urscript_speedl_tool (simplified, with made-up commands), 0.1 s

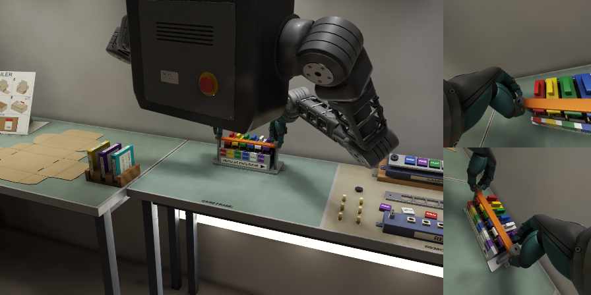R 202 528 1346, -2 100 7, -20 -7 98, 35, tips 15 22 124, 23 72 126, 7 72 126, -10 40 66. L -10 526 1429, -2 100 7, 17 7 -98, 23, tips 15 -27 125, 24 -64 125, 6 -66 125, -10 -40 66. Base. Camera 650, 0 38 93, 100 0 0

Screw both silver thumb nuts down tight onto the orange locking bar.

right: speedl(in_tool([0.000, 0.000, 0.000, 0.00, 0.00, 0.00]), a=5)
right: rq_move(162)
right: set_thumb([0.000, 0.000, 0.000])
right: set_index([0.000, 0.000, 0.000])
right: set_middle([0.000, 0.000, 0.000])
right: set_ring([0.000, 0.000, 0.000])
left: speedl(in_tool([0.003, -0.002, -0.001, 0.01, 0.01, 0.17]), a=5)
left: rq_move(199)
left: set_thumb([0.000, 0.024, 0.001])
left: set_index([0.000, 0.000, 0.000])
left: set_middle([0.000, 0.013, 0.000])
left: set_ring([0.000, 0.000, 0.000])
set_base([0.000, 0.000, 0.00])
